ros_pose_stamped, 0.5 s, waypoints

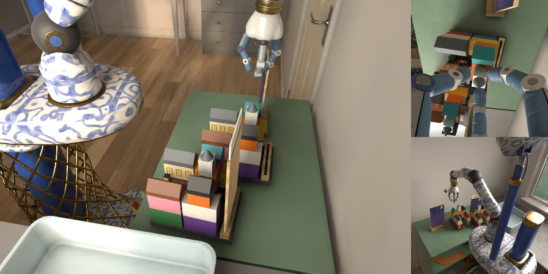R 565 11 293, -6 2 -100, 85 -52 -6, 26, tips 0 -22 146, 18 10 146, -18 11 146. Base. Camera 487 -688 649, -7 76 -65, 100 7 -1
pose: {position: {x: 0.5649, y: 0.0114, z: 0.2934}, orientation: {x: -0.872, y: -0.489, z: 0.022, w: 0.022}}
gripper: {position: 0.0263}
thumb: {thumb_x: 0.0000, thumb_y: -0.0217, thumb_z: 0.1459}
index: {index_x: 0.0182, index_y: 0.0104, index_z: 0.1456}
middle: {middle_x: -0.0178, middle_y: 0.0106, middle_z: 0.1456}
base: {forward: 0.0000, left: 0.0000, turn_left: 0.000}

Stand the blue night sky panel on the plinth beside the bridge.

pose: {position: {x: 0.5958, y: 0.1340, z: 0.3034}, orientation: {x: -0.990, y: -0.138, z: 0.002, w: 0.010}}
gripper: {position: 0.0311}
thumb: {thumb_x: 0.0000, thumb_y: -0.0233, thumb_z: 0.1464}
index: {index_x: 0.0206, index_y: 0.0117, index_z: 0.1465}
middle: {middle_x: -0.0209, middle_y: 0.0116, middle_z: 0.1467}
